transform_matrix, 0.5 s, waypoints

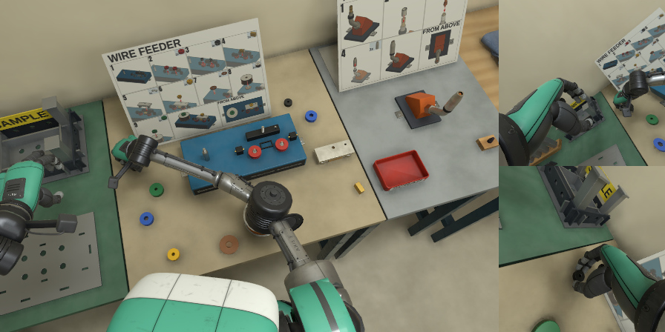R 646 139 16, 2 0 -100, 78 63 2, 22, tips 15 27 125, 24 63 125, 6 64 126, -10 40 66, -21 39 60. L 488 220 324, 37 -3 -93, -92 8 -37, 43, tips 15 -18 124, 24 -76 126, 6 -76 126, -10 -40 66, -22 -39 60. Camera 111 -97 986, 41 -9 -91, -28 -96 -3
right matrix: -0.626 0.780 0.019 0.646 0.780 0.626 0.001 0.139 -0.011 0.016 -1.000 0.016; gripper: 0.022; thumb: 0.015 0.027 0.125; index: 0.024 0.063 0.125; middle: 0.006 0.064 0.126; ring: -0.010 0.040 0.066; little: -0.021 0.039 0.060
left matrix: -0.085 -0.925 0.371 0.488 -0.996 0.079 -0.031 0.220 -0.001 -0.373 -0.928 0.324; gripper: 0.043; thumb: 0.015 -0.018 0.124; index: 0.024 -0.076 0.126; middle: 0.006 -0.076 0.126; ring: -0.010 -0.040 0.066; little: -0.022 -0.039 0.060

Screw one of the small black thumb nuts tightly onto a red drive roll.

right matrix: -0.677 0.736 0.020 0.642 0.736 0.677 0.003 0.127 -0.011 0.016 -1.000 0.099; gripper: 0.004; thumb: 0.016 0.041 0.121; index: 0.023 0.058 0.124; middle: 0.006 0.056 0.123; ring: -0.010 0.040 0.061; little: -0.021 0.040 0.056
left thumb: 0.015 -0.017 0.124; index: 0.024 -0.076 0.125; little: -0.021 -0.039 0.060
